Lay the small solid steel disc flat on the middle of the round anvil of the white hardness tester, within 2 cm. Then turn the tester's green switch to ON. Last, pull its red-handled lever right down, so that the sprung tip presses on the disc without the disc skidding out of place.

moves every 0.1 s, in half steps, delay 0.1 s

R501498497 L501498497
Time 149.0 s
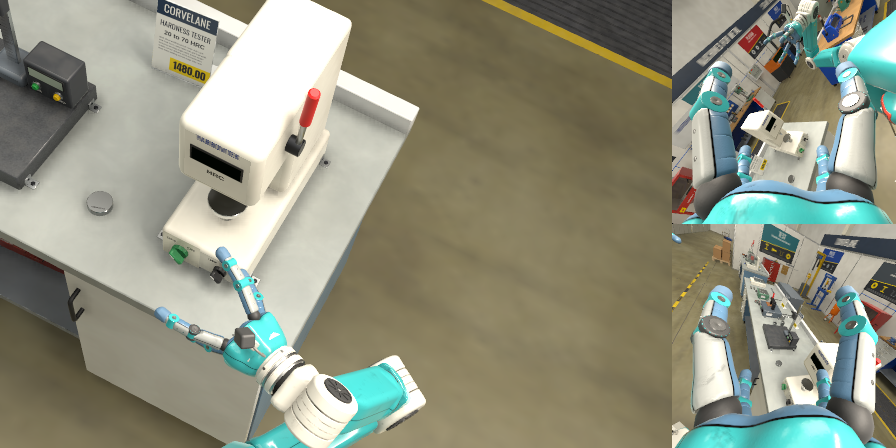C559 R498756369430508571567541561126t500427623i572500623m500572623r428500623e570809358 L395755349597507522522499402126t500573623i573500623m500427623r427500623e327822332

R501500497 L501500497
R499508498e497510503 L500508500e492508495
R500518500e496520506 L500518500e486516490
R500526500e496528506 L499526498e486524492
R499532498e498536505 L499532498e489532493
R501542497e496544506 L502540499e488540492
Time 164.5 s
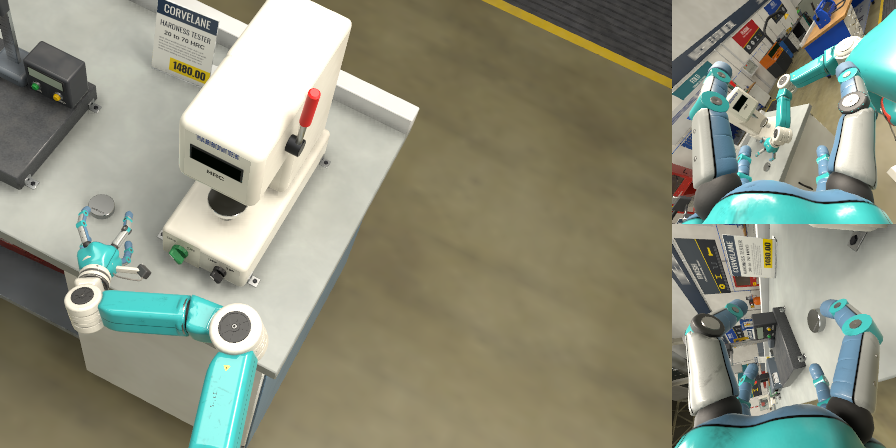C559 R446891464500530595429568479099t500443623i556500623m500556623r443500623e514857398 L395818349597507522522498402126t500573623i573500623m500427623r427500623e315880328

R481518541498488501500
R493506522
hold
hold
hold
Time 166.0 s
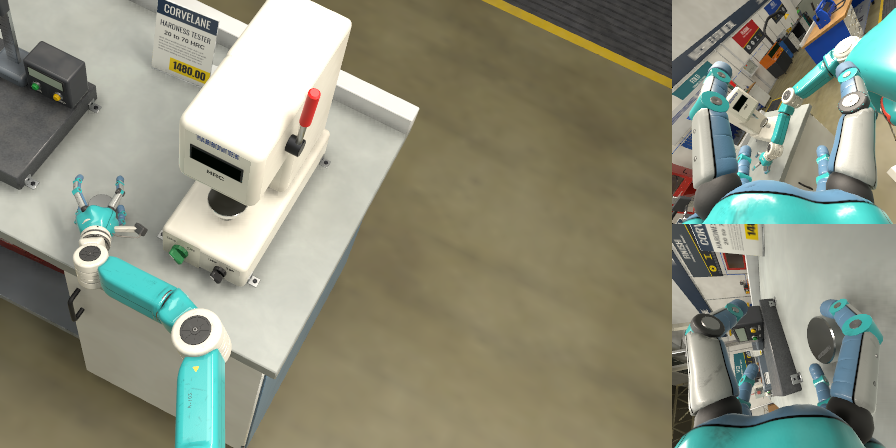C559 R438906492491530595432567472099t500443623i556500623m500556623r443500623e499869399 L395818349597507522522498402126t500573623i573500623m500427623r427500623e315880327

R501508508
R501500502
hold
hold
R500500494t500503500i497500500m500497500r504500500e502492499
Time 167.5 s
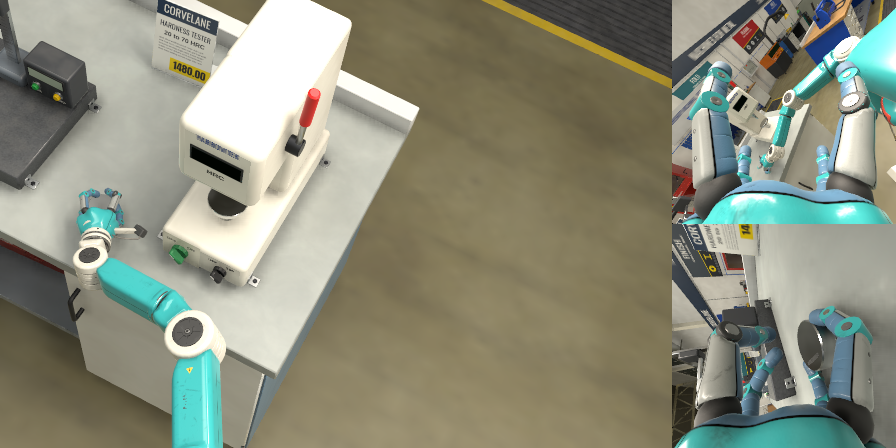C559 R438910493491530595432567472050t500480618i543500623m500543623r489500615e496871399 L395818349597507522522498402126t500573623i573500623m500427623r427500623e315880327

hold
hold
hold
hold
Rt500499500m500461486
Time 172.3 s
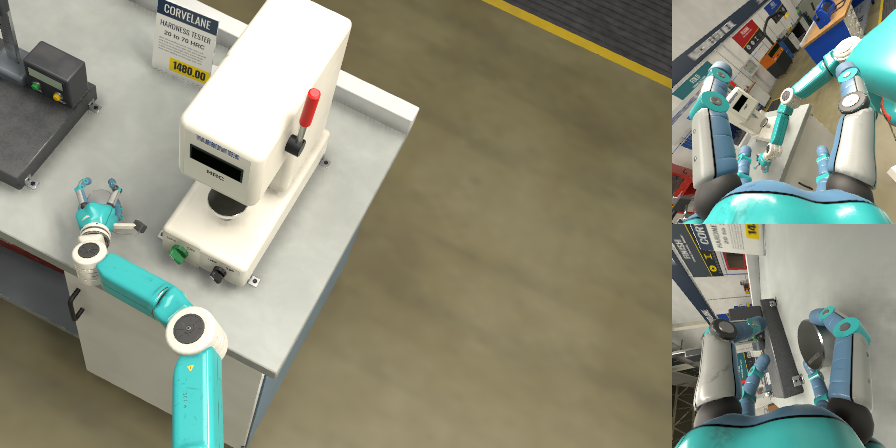C559 R438906493491530595432567472064t500466623i543500624m500544624r467500623e497867399 L395818349597507522522498402126t500573623i573500623m500427623r427500623e315880328

Ri459500485m500458485
Ri458500484m500457484
Ri457500483m500456483
Ri456500482m500456482
hold
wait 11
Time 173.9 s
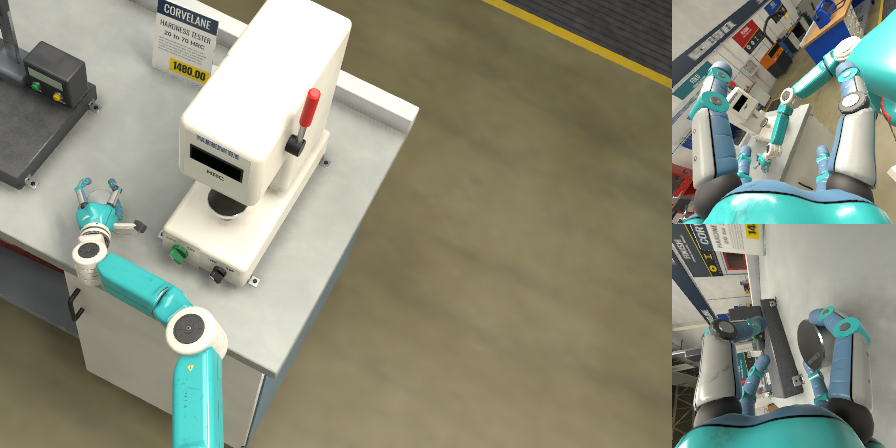C559 R438906493491530595432567472064t500466623i543500624m500543624r467500623e497868399 L395818349597507522522498402126t500573623i573500623m500427623r427500623e315880328

R504474494500504500500
R506452493501508502500
R514430491503514501500
R523420487502520499500
R538414481502522499500
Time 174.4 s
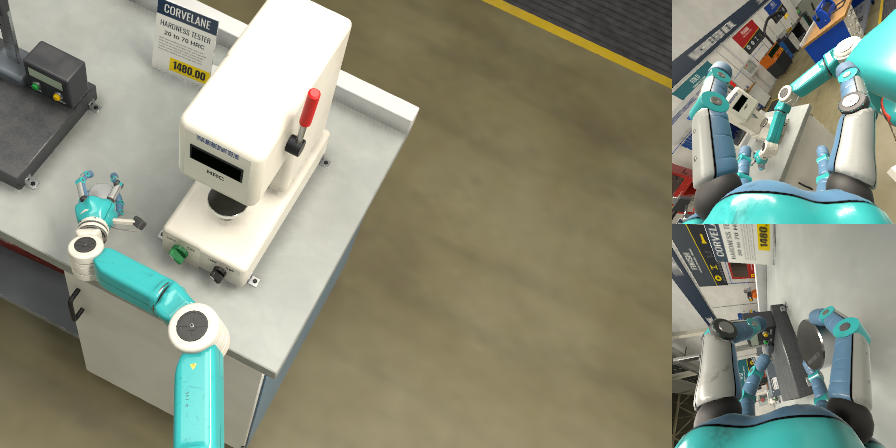C559 R440895492499529596429567478064t500466623i543500624m500543624r467500623e498863399 L395818349597507522522498402126t500573623i573500623m500427623r427500623e315880328

R552418474502522499500e531450497
R568428470502522499500e544450492
R575438467502522499500
R583450465502520499500
R587458463502518499500
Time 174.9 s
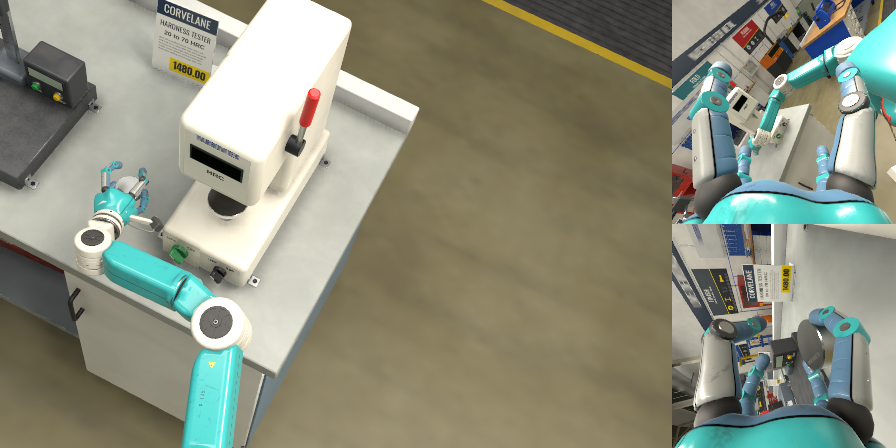C559 R457877485519528594427568495064t500466623i543500624m500543624r467500623e507851398 L395818349597507522522498402126t500573623i573500623m500427623r427500623e315880328

R590468462502518499500
R590474462503516501500
R590480462503514501500e567478475
R592484461502514499500e568480470
R587486463502514499500
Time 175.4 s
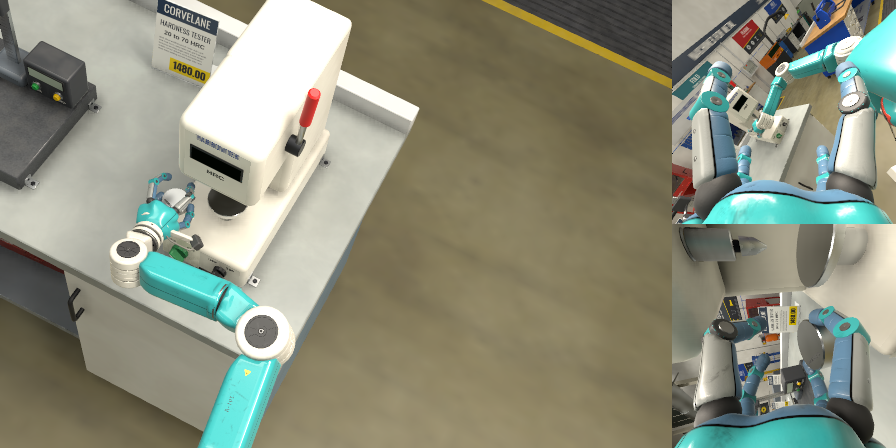C559 R483870476532526591427568507064t500466623i543500624m500543624r467500623e526845392 L395818349597507522522498402126t500573623i573500623m500427623r427500623e315880328

R577492467500512500500
R563492474500510500500
R545494479
R523494487
R507496495500502500500
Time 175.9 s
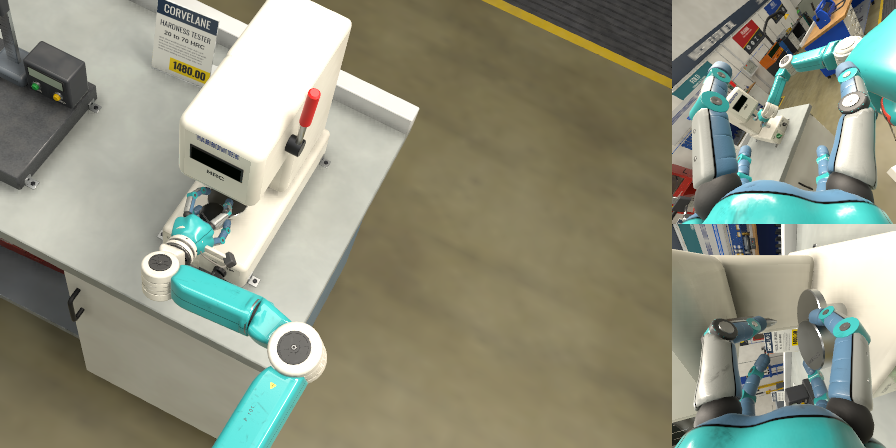C559 R500869469540526588428568513064t500466623i543500624m500543624r467500623e540843385 L395818349597507522522498402126t500573623i573500623m500427623r427500623e315880328

hold
hold
hold
hold
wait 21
R511496517
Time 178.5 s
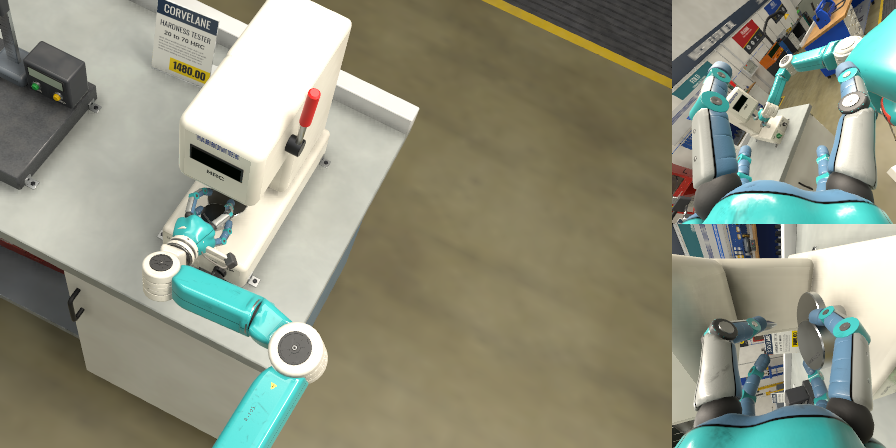C559 R500869469540526588428568513064t500466623i543500624m500543624r467500623e540843385 L395818349597507522522498402126t500573623i573500623m500427623r427500623e315880328

R520496537t500493500i462500486m500462486r492500500
R525498548t500484500i469500490m500469490r484500500
R522498547t500479500i476500494m500476494r478500500
R517500534i478500495m500478495r483500500
R512502519i480500496m500480496
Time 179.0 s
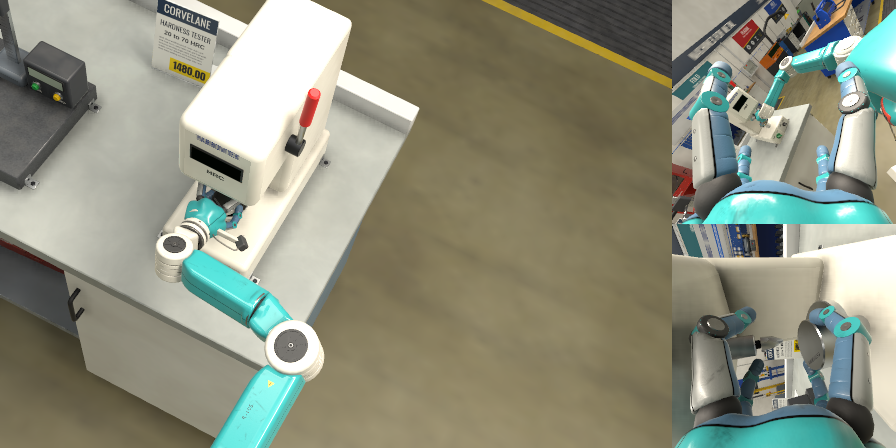C559 R505870480541526588428568513081t500450623i544500624m500544624r451500624e539845386 L395818349597507522522498402126t500573623i573500623m500427623r427500623e315880328

R506504511i482500496m500482496
R505504507i484500497m500484497
Ri486500497m500486497
Ri488500498m500488498
Ri490500499m500490499
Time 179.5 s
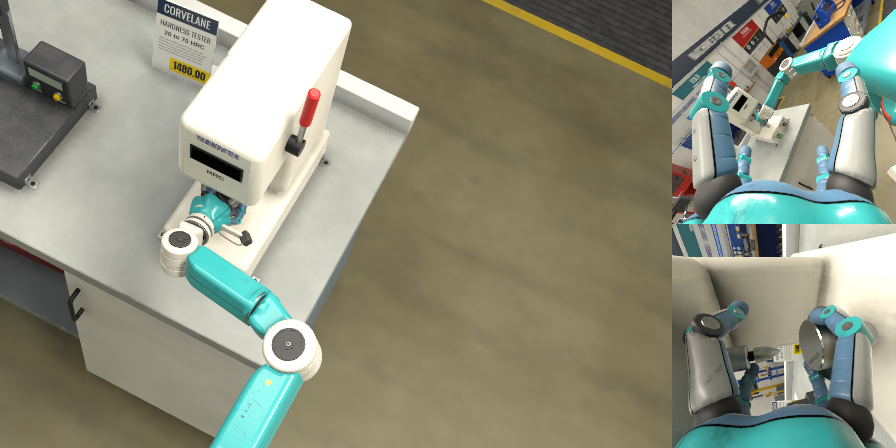C559 R506872483540526588428568513087t500445623i545500623m500545623r445500623e538847387 L395818349597507522522498402126t500573623i573500623m500427623r427500623e315880328

Ri492500499m500492499
R501494497i494500500m500494499
Ri496500500m500496500
Ri497500500m500497500
Ri499500500m500499500
Ri501500500m500501500
Ri503500500m500502500
Ri504500500m500503500
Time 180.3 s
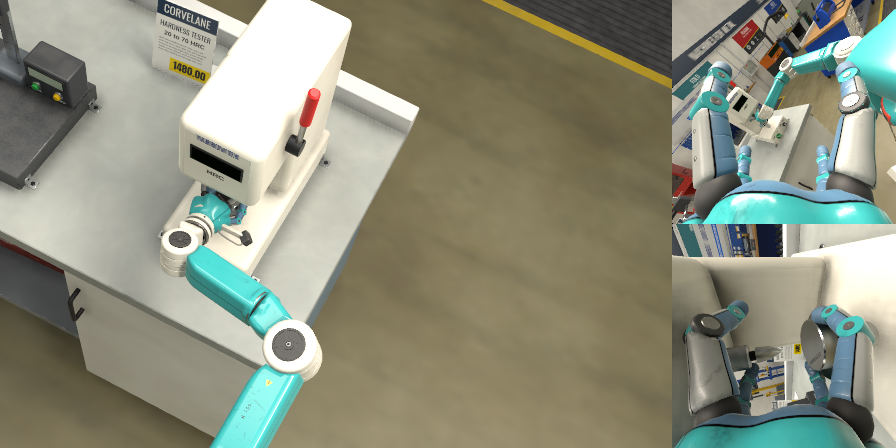C559 R506871483540526588428568513089t500445623i547500624m500547623r445500623e538846387 L395818349597507522522498402126t500573623i573500623m500427623r427500623e315880328

Ri505500500m500504500
Ri506500500m500506500
Ri506500500m500506500
R499494498
R499490498i505500499
R495488487m500502500
R489488470e504486494
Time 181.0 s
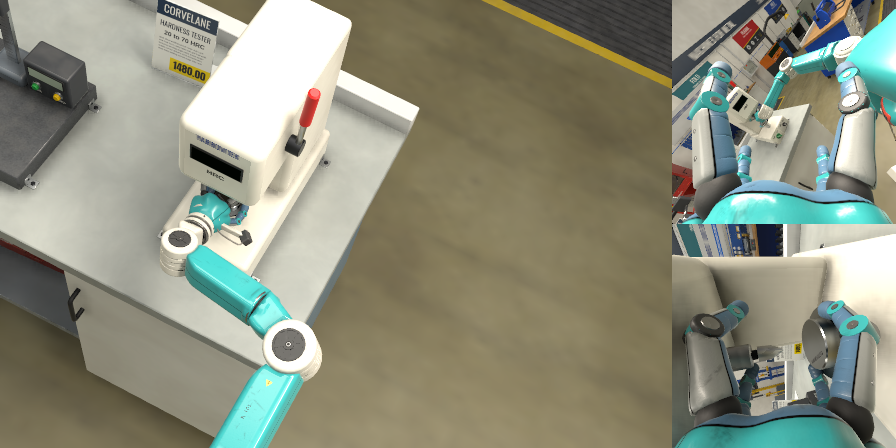C559 R506871483540526588428568513097t500445623i555500624m500555624r445500623e538846387 L395818349597507522522498402126t500573623i573500623m500427623r427500623e315880328

R480490452499500498500t500511500i492500500m500493500r508500500
R473492440499500496500t500513500i488500500m500489500r512500500
R469500439492496486500i487500500
R467506446484490468500t500506500i488500500m500489500r512500500
R467512453477486451500i488500500m500489500r512500500
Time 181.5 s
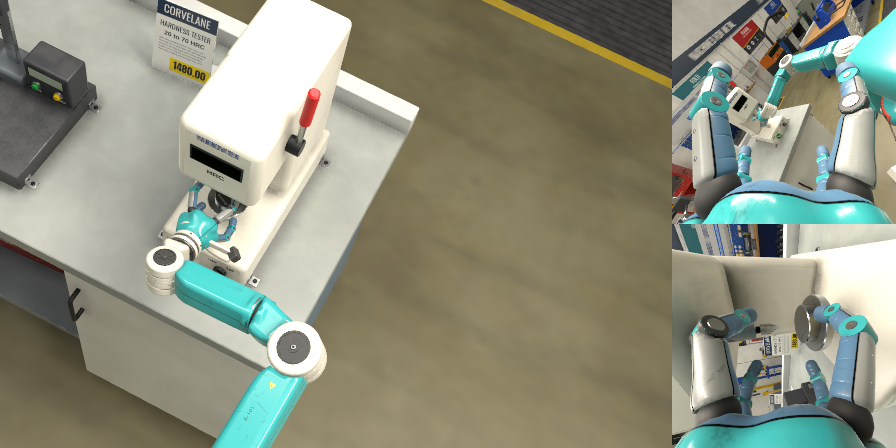C559 R500869470540526588431572511078t500456623i547500623m500547624r454500623e540843385 L395818349597507522522498402126t500573623i573500623m500427623r427500623e315880327

R470516460473484446500t500502500i489500500m500488500r511500500
R470520466472482442500t500508500i495500500m500495500r505500500e481484505
R473520468471480440500t500505500i495500500m500494500r504500500
R472518466471482440500t500512500i490500500m500494500r506500500
R472518466472482442500t500512500
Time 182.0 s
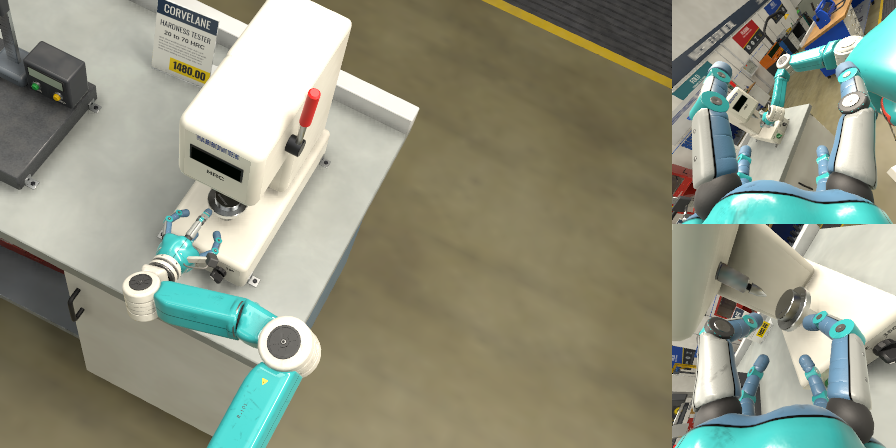C559 R492875460540526588476596483060t500463623i535500623m500536624r465500623e536840386 L395818349597507522522498402126t500573623i573500623m500427623r427500623e315880328

R471520468472482442500t500508500i495500500m500494500r506500500
R473522469472482442500t500506500i496500500m500494500r506500500
R476526475472482442500t500503499i495500499m500493498r506500499e467488510
R478534482472482442500t500509497i487500496m500487495r513500496e464490512
R481542488472482442500t500501500i499500500m500498500r501500500
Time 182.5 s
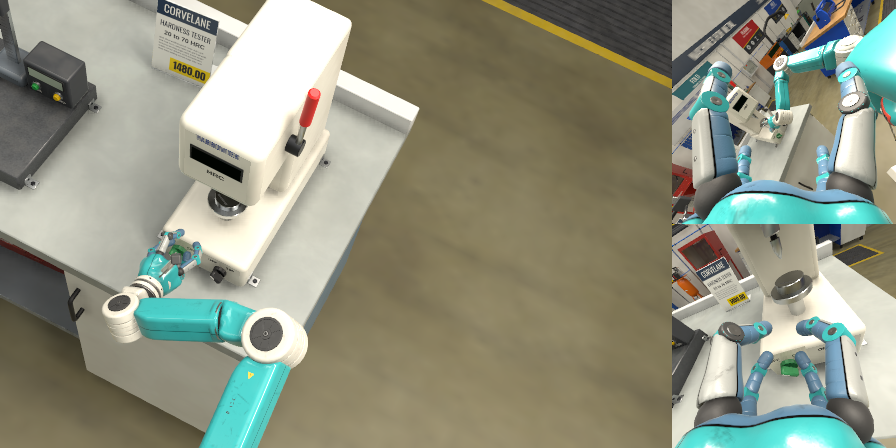C559 R485881452540527588533585459039t500474623i526500623m500527624r473500623e528837389 L395818349597507522522498402126t500573623i573500623m500427623r427500623e315880327

R483546494472482442500
R483548496471482440500
R483548496471482440500
R484546497473482444500t500499500r499500500
R486544497475484450500m500501500
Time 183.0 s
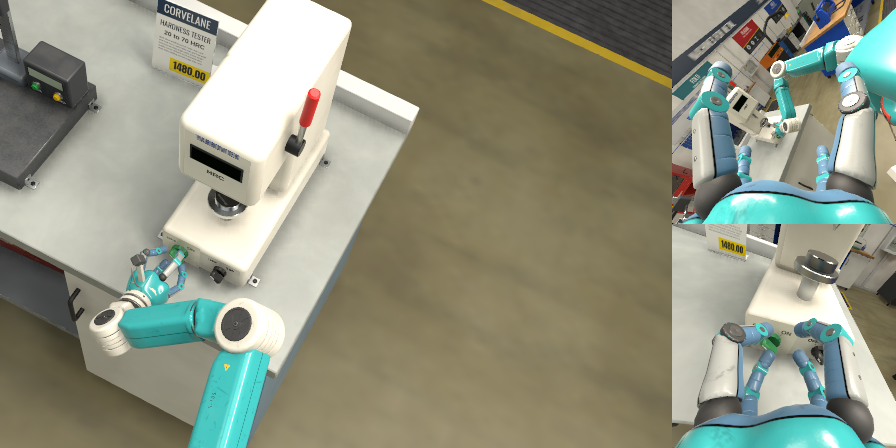C559 R480894450540527588578541452035t500476623i524500623m500524623r475500623e517838393 L395818349597507522522498402126t500573623i573500623m500427623r427500623e315880327

R488536496477486457500e462504508
R490526497483490466500e470500505
R495514498490494478500e480502503
R499506498
hold
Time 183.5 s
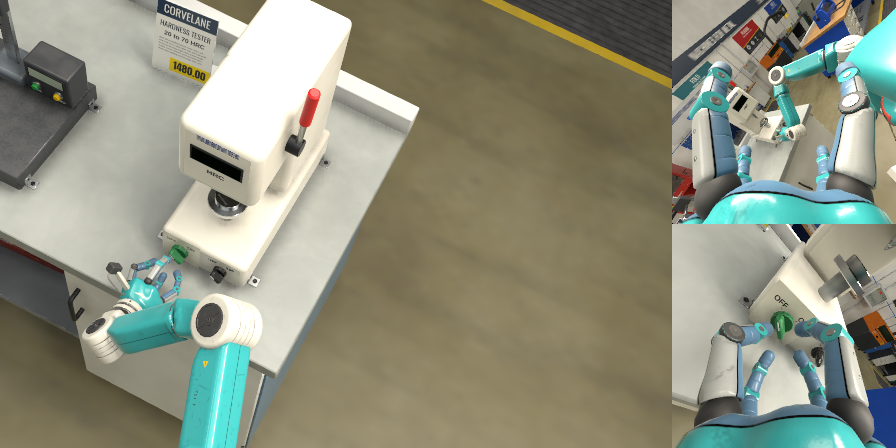C559 R477903450540528587591501458037t500475623i525500623m500525623r475500623e509839395 L395818349597507522522498402126t500573623i573500623m500427623r427500623e315880327

hold
R507502512m500499500
R514510527t500504499i494500498m500493498r506500498
R516512530500498500500t500502500i499500500m500498500r502500500
R514508527t500504499i494500498m500493498r506500498
